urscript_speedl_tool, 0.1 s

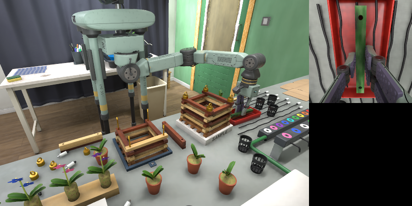R 428 432 739, 0 100 0, -42 0 91, 15. Base. Camera 471, -1 46 89, 100 1 0

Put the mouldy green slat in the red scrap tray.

speedl(in_tool([0.000, -0.001, 0.038, 0.03, 0.02, 0.00]), a=5)
rq_move(235)
set_base([0.000, 0.000, 0.00])
